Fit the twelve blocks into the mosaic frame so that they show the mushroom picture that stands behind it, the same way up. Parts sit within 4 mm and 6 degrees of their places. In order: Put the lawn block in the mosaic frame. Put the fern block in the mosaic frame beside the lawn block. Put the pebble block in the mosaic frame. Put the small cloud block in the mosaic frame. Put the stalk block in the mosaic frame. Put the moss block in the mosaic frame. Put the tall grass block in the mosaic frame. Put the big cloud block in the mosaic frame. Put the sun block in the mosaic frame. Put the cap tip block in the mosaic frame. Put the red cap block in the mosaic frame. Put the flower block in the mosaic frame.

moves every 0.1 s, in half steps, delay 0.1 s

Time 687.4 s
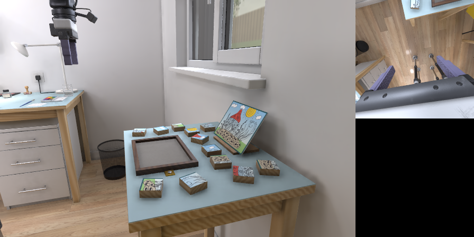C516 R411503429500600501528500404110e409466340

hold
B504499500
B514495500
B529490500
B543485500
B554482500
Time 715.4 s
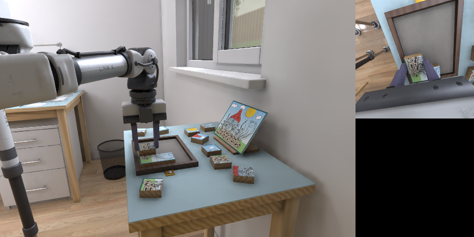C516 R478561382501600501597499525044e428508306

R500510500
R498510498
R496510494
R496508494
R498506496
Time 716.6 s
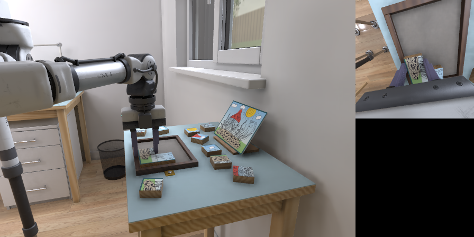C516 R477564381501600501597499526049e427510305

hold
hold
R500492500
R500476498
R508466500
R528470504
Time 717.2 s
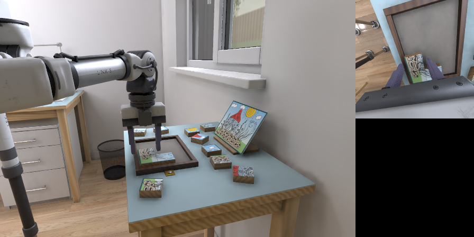C516 R477561381501600501597499525058e427509305

R561480511e547482523
R595490517e570484538
R619494522498498500500e583486548
R627498523e587496559
R627504523e581500562
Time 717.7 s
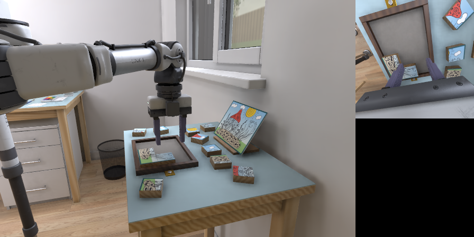C516 R498557385500600500596500526058e439505312

R625508521e571498560
R607518518500498498500e561502557
R579518514
R546514507
hold
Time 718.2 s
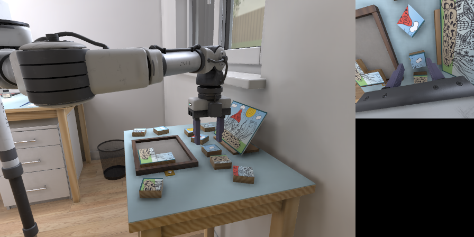C516 R523560390500600500596500527058e456505327

hold
hold
R500514500
R500524500
R500528500
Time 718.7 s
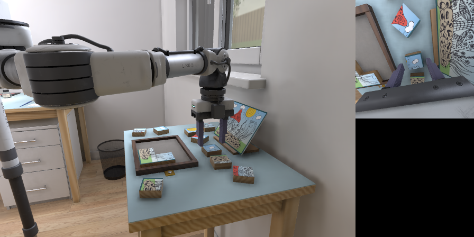C516 R524562390501600500596499527058e457506328

R500522500
hold
hold
R500500500
hold
hold
R500500500500500500478
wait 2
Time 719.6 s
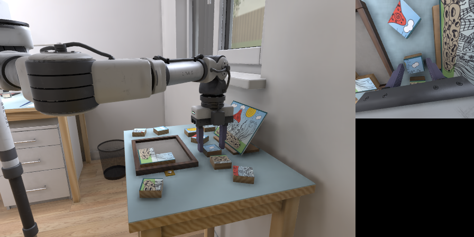C516 R524565390501600500596499527058e457508328

hold
hold
hold
R500488500
R500464500
R496450498500508500490e498470496
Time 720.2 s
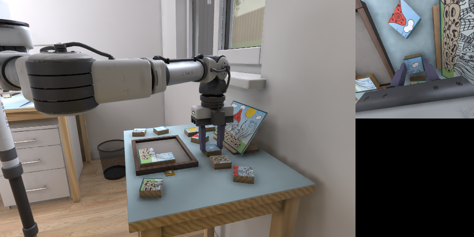C516 R524565390501600500596499527044e457508328

R490456493500522500500
R477472485500548502500
R465484480500574502500
R457492474500592500500e466496466
R452494473500598500500e462494462
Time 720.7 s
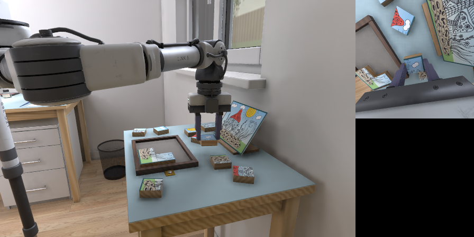C516 R520556388501600500600499497044e454504325

R452498473500600500500e460494462
R453500475502600500500e460500466
R455504474500596500500
R455508474500594502500
R463512478500580502500
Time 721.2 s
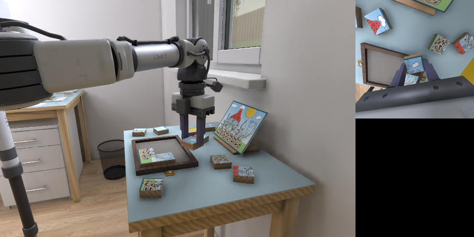C516 R509555381501600500564499423044e444503316

R473514485500558500500
R485510491500532500500e485504491
R494506496e494498496
Re498494498
R500502500500500500500
